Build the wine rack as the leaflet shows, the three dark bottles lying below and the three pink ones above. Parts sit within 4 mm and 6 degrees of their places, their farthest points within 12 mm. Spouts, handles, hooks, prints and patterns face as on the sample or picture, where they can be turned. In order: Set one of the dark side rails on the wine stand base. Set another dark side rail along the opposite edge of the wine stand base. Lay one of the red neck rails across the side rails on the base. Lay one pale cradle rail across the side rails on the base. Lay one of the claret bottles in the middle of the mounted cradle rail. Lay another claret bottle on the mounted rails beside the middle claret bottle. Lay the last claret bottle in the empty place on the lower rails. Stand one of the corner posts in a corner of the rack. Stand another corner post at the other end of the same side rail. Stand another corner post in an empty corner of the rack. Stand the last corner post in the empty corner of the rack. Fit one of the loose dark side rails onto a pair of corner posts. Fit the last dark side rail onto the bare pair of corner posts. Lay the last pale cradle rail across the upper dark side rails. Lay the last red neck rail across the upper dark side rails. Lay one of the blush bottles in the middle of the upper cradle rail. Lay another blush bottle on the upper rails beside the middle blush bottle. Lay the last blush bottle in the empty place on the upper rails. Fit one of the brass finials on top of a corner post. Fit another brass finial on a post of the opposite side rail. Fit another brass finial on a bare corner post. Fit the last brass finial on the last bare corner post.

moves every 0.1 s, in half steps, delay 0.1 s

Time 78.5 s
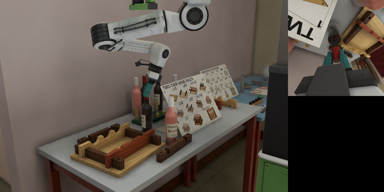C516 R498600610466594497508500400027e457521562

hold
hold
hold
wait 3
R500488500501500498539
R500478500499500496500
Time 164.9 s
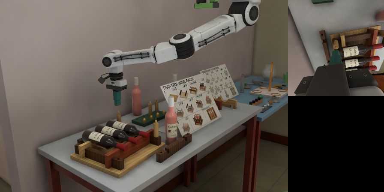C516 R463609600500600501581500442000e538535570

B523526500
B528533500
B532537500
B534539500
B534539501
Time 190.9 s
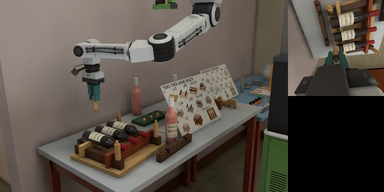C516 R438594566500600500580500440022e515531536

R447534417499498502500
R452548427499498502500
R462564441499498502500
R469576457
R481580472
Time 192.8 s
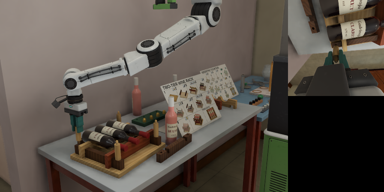C516 R425621546500600500581500441022e504539551

R501516503
R501516503
R502514501
R502512501
R502510501503500499500
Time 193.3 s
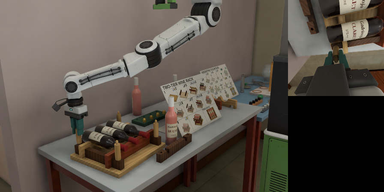C516 R425624546501600500581500441022e503540553

hold
hold
hold
R500516500
R498520499
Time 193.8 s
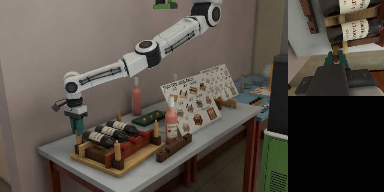C516 R425624546501600501581500441022e502540554

hold
R501516503
hold
hold
R499520502
R500526500
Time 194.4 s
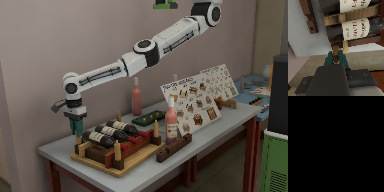C516 R424625546502600501581499441022e501539556

R500536500
R501544503
R503542503
R505532504
R505520504
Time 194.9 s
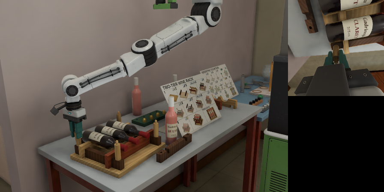C516 R424627545501600501581500441022e499540559

R504510506
R503508503
R503508503
hold
hold
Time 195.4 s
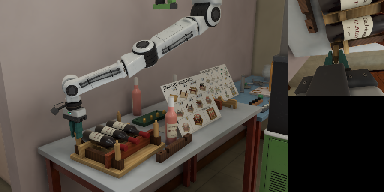C516 R424627545501600501581500441022e500540558

R504506506
R506506507
R506506507
hold
R500504504
R499504502
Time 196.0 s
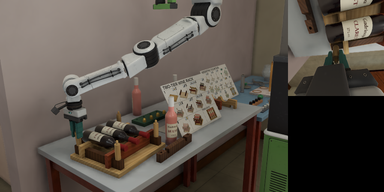C516 R424627545501600500581500441022e500540557

hold
hold
R499502504500500500512
hold
R499500502
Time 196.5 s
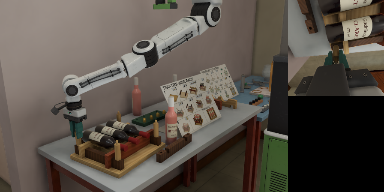C516 R424627545502600500581499441022e500540558

hold
hold
hold
hold
hold
R502476501
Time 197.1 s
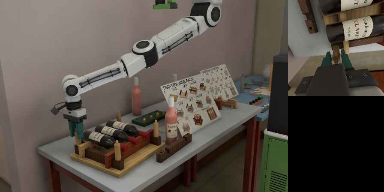C516 R424627546501600501581499441034e500540558

R502452501e516480463
R503440499
R504448500502498501500
R504468501
R502486501
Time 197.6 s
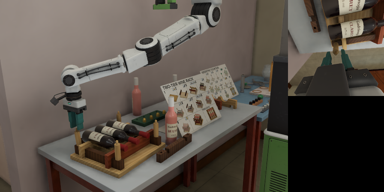C516 R425615546501600501581500442034e504536549

hold
hold
hold
R500500500500500500466
hold
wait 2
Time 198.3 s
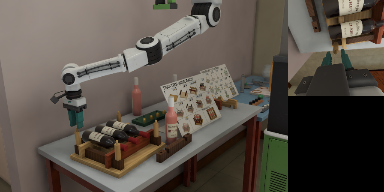C516 R424615546501600502581500442029e504536549

hold
hold
hold
hold
hold
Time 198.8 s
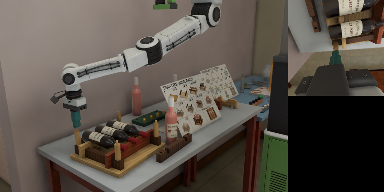C516 R424615546501600502581500442000e504536549

hold
R500502500
R500504500
R500506500
R500508500
R500510500
R501510503
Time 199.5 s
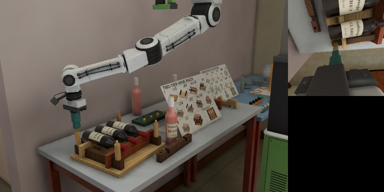C516 R424617546501600502581500442000e504536550

R502512501
hold
R502512501
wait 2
R506518502
R509524503
R509526503
hold
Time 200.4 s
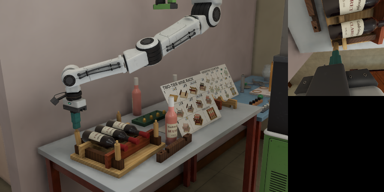C516 R424617546500600502581501442000e504537549

hold
R511532500
R513538499
hold
R511536500
hold
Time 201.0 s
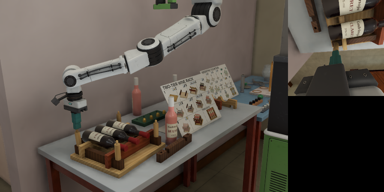C516 R425617546499600502581502442000e505537549

hold
R513542500
R513546500
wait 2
R508524501
R504502501
